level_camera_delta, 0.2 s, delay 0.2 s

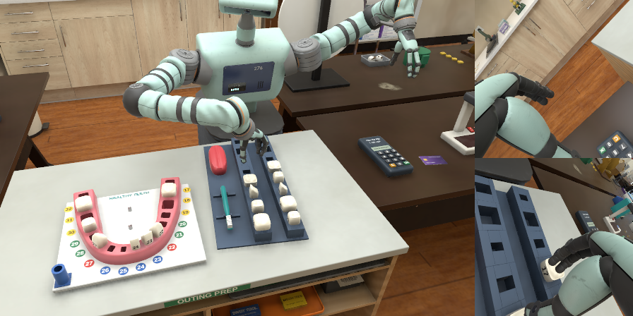R 45 624 887, -1 100 -1, 72 2 69, 51, tips 13 8 104, 17 71 105, 3 71 105. L 513 441 1099, 0 100 0, -26 0 97, 81, tips 13 10 103, 18 -89 104, 3 -90 105. Base. Camera 733, 0 58 81, 100 0 0

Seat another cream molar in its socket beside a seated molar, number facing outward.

R562504525501561498500t500500500i500500500m500501500 L500500500 B500500500
